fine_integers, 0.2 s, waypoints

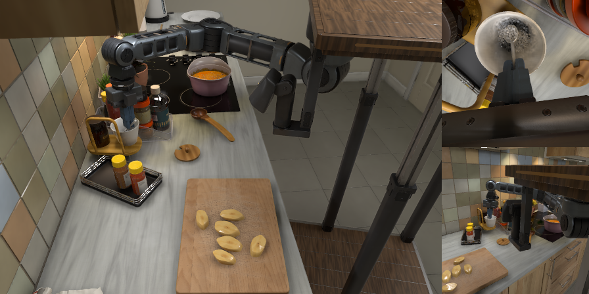R 894 179 1031, 1 9 -100, -62 -78 -8, 4. Camera 460 970 1604, 14 -78 -62, -98 -17 0
89375,17910,103062,-28785,10080,344,361

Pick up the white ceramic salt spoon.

89393,17843,102083,-29200,9221,156,11
